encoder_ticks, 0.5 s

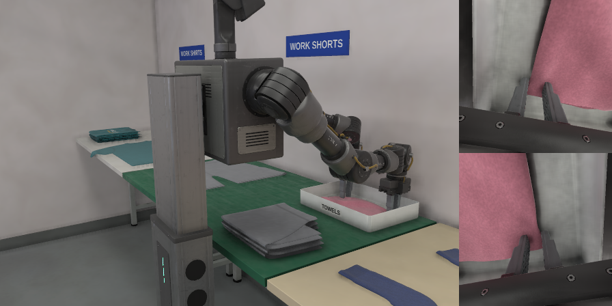R joints 47 -10 -6 45 -14 -96 -66, 644 -108 23, -7 0 -100, 100 4 -7, 20. L joints 77 -11 -138 20 -60 39 47, 641 128 21, -7 0 -100, -100 -4 8, 23. Torso joints 797. Base. Camera -528 -1123 566, 45 87 -21, 88 -47 -3
2579,1933,1974,2555,1884,954,1296,20,2923,1926,476,2272,1360,2490,2587,23,797,0,0,2048

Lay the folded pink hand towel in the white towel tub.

2567,1933,1974,2573,1881,948,1299,13,2920,1936,534,2279,1331,2438,2557,13,797,0,0,2048
